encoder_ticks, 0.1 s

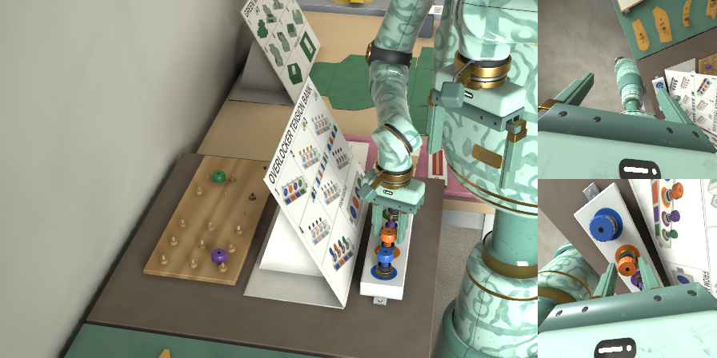R joints -17 31 -38 123 45 -108 61, 162 -181 75, 0 0 -100, 35 -94 0, 38. L joints 115 35 -103 111 -103 102 -139, 389 134 467, 0 0 -100, 0 -100 0, 110. Torso joints 547. Base. Camera 1264 729 1080, -56 -64 -53, -75 66 -1
1850,2396,1611,3445,2559,818,2741,38,3361,2451,875,3312,879,3208,464,110,547,0,0,2048

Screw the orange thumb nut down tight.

1829,2373,1638,3447,2549,808,2816,21,3361,2452,875,3313,879,3207,465,110,547,0,0,2048
